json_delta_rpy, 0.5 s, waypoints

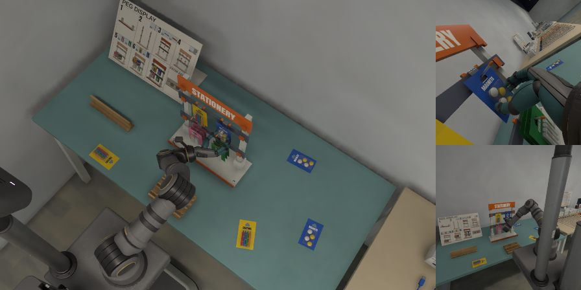R 612 13 996, 100 -1 1, -1 -100 0, 37, tips 13 14 104, 21 63 105, 6 63 105. Base. Camera -15 -364 2453, 37 23 -90, 59 -80 4

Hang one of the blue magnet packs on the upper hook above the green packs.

{"arm": {"position": {"x": -38.0, "y": -13.7, "z": -3.2}, "rotation": {"roll": -3.6, "pitch": 6.8, "yaw": -1.7}, "grip": 0.58, "thumb": {"thumb_x": 0.1, "thumb_y": -4.8, "thumb_z": 0.0}, "index": {"index_x": -0.2, "index_y": 5.7, "index_z": 0.0}, "middle": {"middle_x": 0.0, "middle_y": 6.6, "middle_z": 0.2}}, "base": {"forward": 0.0, "left": -0.1, "turn_left": 0.0}}
